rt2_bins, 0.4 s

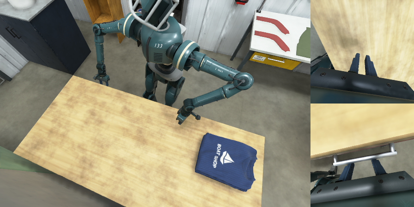R 358 -428 717, 32 17 -93, 36 -93 -4, 50. L 258 377 921, 17 0 -98, 98 0 17, 17. Base. Camera 652 517 1936, -34 -32 -88, -65 76 -3

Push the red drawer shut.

0 133 129 128 128 127 128 138 128 128 128 128 128 128 216 128 128 128
